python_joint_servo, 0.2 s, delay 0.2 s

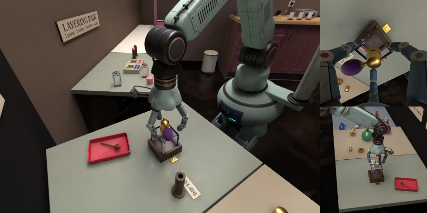R joints -7 23 90 -1 57 170, 503 66 116, -1 0 -100, -95 -31 1, 79, tips 0 -48 147, 41 23 147, -41 23 147. Torso joints 192. Base. Camera 717 380 473, -43 -68 -59, -85 53 0
arm.servo_j([-0.127, 0.401, 1.577, -0.022, 0.987, 2.959])
arm.gripper.move(0.079)
arm.move_thumb(0.000, -0.048, 0.147)
arm.move_index(0.041, 0.023, 0.147)
arm.move_middle(-0.041, 0.023, 0.147)
torso.move(0.192)
base.move(0.000, 0.000, 0.000)

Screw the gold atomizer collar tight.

arm.servo_j([-0.130, 0.352, 1.524, -0.022, 1.088, 2.846])
arm.gripper.move(0.091)
arm.move_thumb(0.000, -0.054, 0.147)
arm.move_index(0.046, 0.027, 0.147)
arm.move_middle(-0.046, 0.027, 0.147)
